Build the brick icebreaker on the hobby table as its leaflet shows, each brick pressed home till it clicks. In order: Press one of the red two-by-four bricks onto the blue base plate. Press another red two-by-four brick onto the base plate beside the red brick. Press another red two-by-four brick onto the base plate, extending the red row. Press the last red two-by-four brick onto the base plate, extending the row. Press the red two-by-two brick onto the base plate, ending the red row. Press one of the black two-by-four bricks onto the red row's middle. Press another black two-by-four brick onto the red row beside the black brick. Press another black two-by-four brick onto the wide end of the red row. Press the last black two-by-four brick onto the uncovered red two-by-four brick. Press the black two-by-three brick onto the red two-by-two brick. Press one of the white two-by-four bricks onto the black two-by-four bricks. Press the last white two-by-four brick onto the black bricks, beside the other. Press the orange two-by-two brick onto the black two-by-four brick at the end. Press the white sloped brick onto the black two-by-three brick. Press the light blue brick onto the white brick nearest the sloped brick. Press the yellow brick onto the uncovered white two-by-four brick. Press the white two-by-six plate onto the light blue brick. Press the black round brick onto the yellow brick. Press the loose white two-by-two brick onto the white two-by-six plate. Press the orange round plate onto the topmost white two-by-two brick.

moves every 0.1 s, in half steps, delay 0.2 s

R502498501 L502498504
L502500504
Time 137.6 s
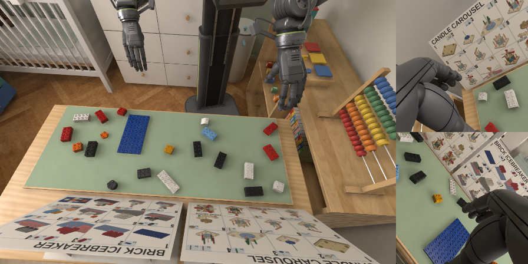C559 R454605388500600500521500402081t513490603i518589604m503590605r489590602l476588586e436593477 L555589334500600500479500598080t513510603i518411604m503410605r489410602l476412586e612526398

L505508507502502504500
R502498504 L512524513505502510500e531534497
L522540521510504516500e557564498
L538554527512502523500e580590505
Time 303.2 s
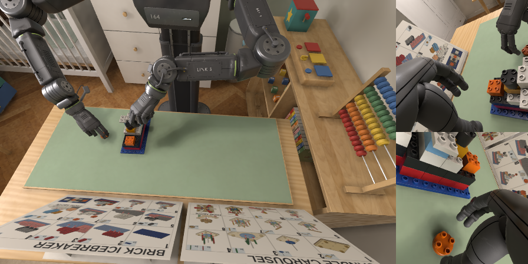C559 R405662346500600500577500436050t512508604i520570605m505570605r492534556l482533550e355581413 L461630339496600498575504566043t513489605i520432605m505432605r491466555l482467550e553584361

hold
hold
hold
Rt500498501i499503501m500495498
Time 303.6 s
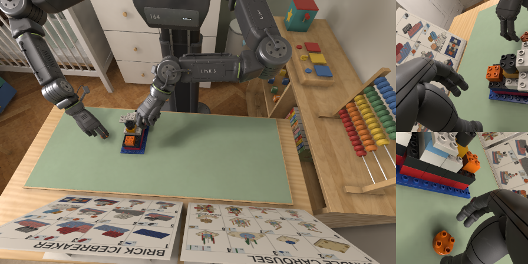C559 R405662346500600500577500436050t512508604i520570605m505570605r492534556l482533550e355581413 L463631339499600499574502567043t513489605i520432605m505432605r491466555l482467550e553584361

Rt500492501i497510501m499482490
Rt500486500i495515499m499471475
Rt500485498i494514497m500473464
hold
Ri498504499
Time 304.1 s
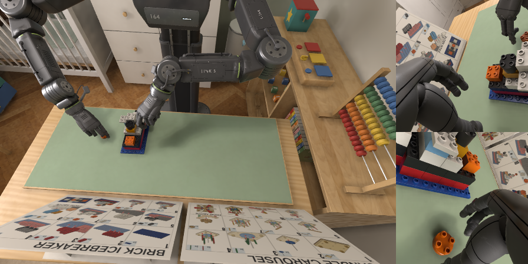C559 R405662346500600500577500436055t512497605i516583606m504546588r492534556l482533550e355581413 L463631339499600499574501567043t513489605i520432605m505432605r491466555l482467550e553584361

Rm501498494
Rm501500495
Rm500500496
R493510496t500507501i499497501
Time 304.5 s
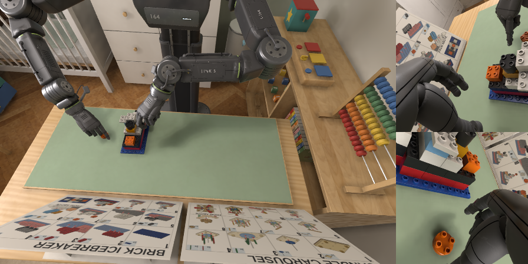C559 R405662346500600500577500436060t512490603i513589604m505536565r492534556l482533550e355581413 L463631339499600499574502567043t513489605i520432605m505432605r491466555l482467550e553584361

R495526496t500511498i499492501
R495542496t500514492i499488496
R495552496503498500500t500513487i500488491
R493552496t501510489i501489487
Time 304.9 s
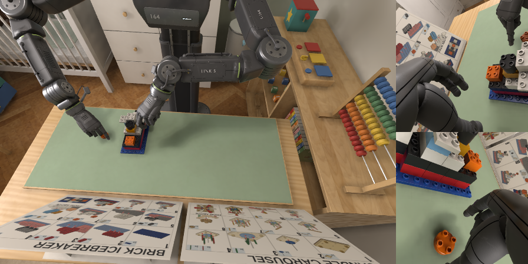C559 R405665346500600500577500436044t512501602i512580605m505536562r492534556l482533550e355583412 L463631339499600499574502567043t513489605i520432605m505432605r491466555l482467550e553584361

R493542496t501504494i501491490
R493532496t501503498i500497495
R493522496t500500501i499502500
Rt500504499i500497499m500500499r500500499l500500499
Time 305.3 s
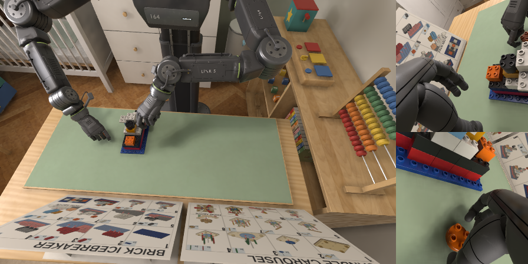C559 R405672346500600501577501436029t513510592i513567592m505536562r492534556l482533550e357587411 L463631339499600499574502567043t513489605i520432605m505432605r491466555l482467550e553584361

Rt500499499i500498500m501500500r499500500
R494512495500500500500t501501500i501495499
R494510495t501508499i501492498m500500498r500500498l500501498
Rt501510499i501491498m500500497l501500498
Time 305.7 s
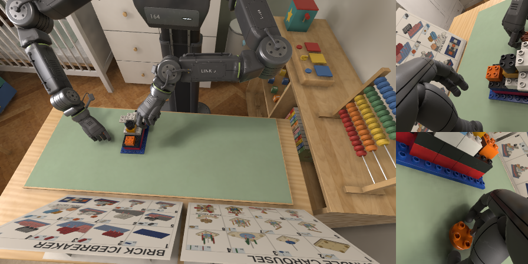C559 R405672346500600500577501436027t513511591i513566591m506536562r491534555l482533550e358587411 L463631339499600499574502567043t513489605i520432605m505432605r491466555l482467550e553584361

Rt501500500i499503501m500500501r500500501l500500501
Rt501499500i500500502m500500502r500500502
Rt500498500i500499501r500500501
R493506496t500502500i501495500m500500498r500500498l500500499
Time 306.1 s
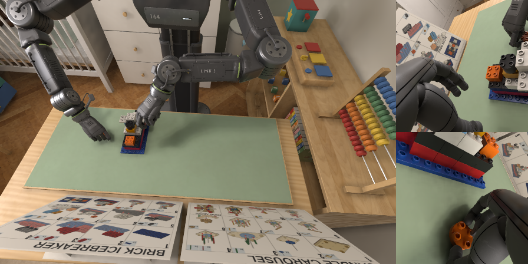C559 R405673346500600500577501436020t514516590i514562590m506536562r492534555l482533550e358587410 L463631339499600499574502567043t513489605i520432605m505432605r491466555l482467550e553584361

Rt500505499i501494499l501500498
Rt500505499i501494499m500500497r500500497
Rt501505499i501494499m500500497l501500498
Rt501505499r500500498l501500498
